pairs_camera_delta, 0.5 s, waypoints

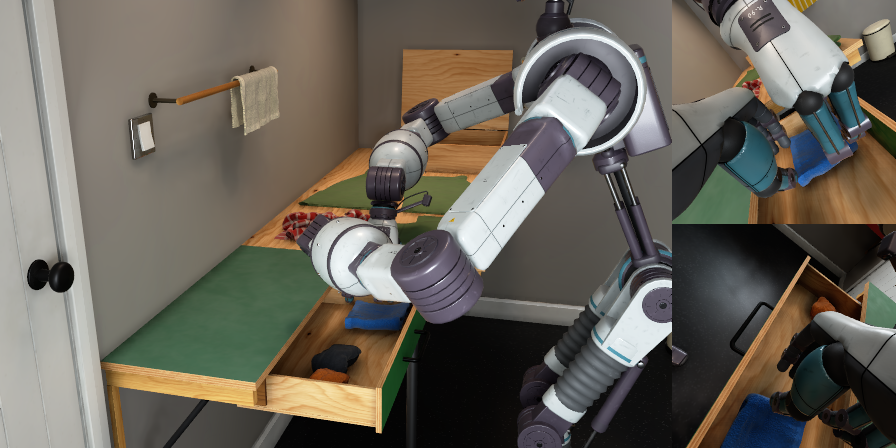R 127 155 1761, 8 85 53, -26 53 -81, 32, tips 22 32 153, 30 85 154, 6 84 155. L 38 155 1772, 9 83 55, -25 55 -80, 32, tips 21 -32 153, 30 -84 154, 6 -84 154. Base. Camera 1491, -2 -95 -31

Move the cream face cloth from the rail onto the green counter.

R: position x=-6 y=-128 z=+86 rotation rx=-10.6 ry=+10.3 rz=+8.0 grip=+20 thumb thumb_x=+0 thumb_y=-10 thumb_z=+0 index index_x=+0 index_y=+10 index_z=+0 middle middle_x=+0 middle_y=+11 middle_z=+0 | L: position x=-39 y=-111 z=-59 rotation rx=-5.1 ry=-17.5 rz=-4.3 grip=+20 thumb thumb_x=+0 thumb_y=+10 thumb_z=+0 index index_x=+0 index_y=-10 index_z=+0 middle middle_x=+0 middle_y=-11 middle_z=+0 | base forward=+0 left=+0 turn_left=+0.0
